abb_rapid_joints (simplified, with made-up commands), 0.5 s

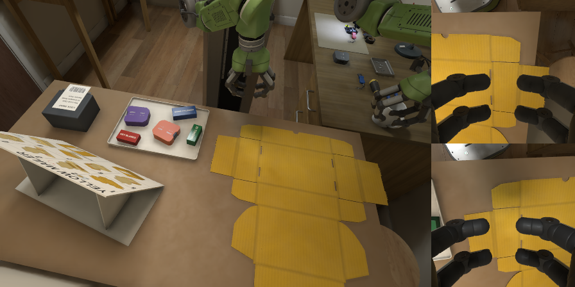R joints -16 -28 40 112 113 165 58, 355 -90 184, 5 14 -99, 39 91 15, 25, tips 18 -20 130, 18 20 130, -18 20 130, -18 -20 130. L joints 13 -5 62 53 124 152 -7, 504 261 185, -7 -14 -99, 38 91 -16, 25, tips 18 20 131, 18 -20 131, -18 -20 131, -18 20 131. Torso joints 832. Base. Camera 816 -310 642, -54 16 -82, 20 98 6
T_ROB_R: MoveAbsJ [-15.8,-28.0,40.0,112.1,112.7,165.1,57.7], v10, fine, tool0;
T_ROB_R: g_MoveTo 24.6;
T_ROB_R: Set_thumb [18.4,-20.3,130.4];
T_ROB_R: Set_index [18.4,20.3,130.4];
T_ROB_R: Set_middle [-18.4,20.2,130.4];
T_ROB_R: Set_ring [-18.4,-20.0,130.3];
T_ROB_L: MoveAbsJ [12.9,-5.1,61.8,52.7,124.3,152.3,-6.6], v10, fine, tool0;
T_ROB_L: g_MoveTo 24.5;
T_ROB_L: Set_thumb [18.4,20.3,130.9];
T_ROB_L: Set_index [18.4,-20.3,130.6];
T_ROB_L: Set_middle [-18.4,-20.2,130.6];
T_ROB_L: Set_ring [-18.4,20.3,130.6];
Set_torso [832.0];
Set_base [0.0,0.0,0.0];

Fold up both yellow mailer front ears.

T_ROB_R: MoveAbsJ [-15.5,-27.4,39.9,111.6,112.8,165.0,57.6], v20, fine, tool0;
T_ROB_R: g_MoveTo 24.9;
T_ROB_R: Set_thumb [18.4,-20.4,130.4];
T_ROB_R: Set_index [18.4,20.5,130.5];
T_ROB_R: Set_middle [-18.4,20.5,130.5];
T_ROB_R: Set_ring [-18.4,-20.3,130.5];
T_ROB_L: MoveAbsJ [12.8,-4.3,61.0,52.4,124.5,152.0,-6.2], v20, fine, tool0;
T_ROB_L: g_MoveTo 24.1;
T_ROB_L: Set_thumb [18.4,20.9,130.8];
T_ROB_L: Set_index [18.4,-19.6,130.6];
T_ROB_L: Set_middle [-18.4,-19.6,130.6];
T_ROB_L: Set_ring [-18.4,19.7,130.6];
Set_base [8.2,-2.5,1.0];
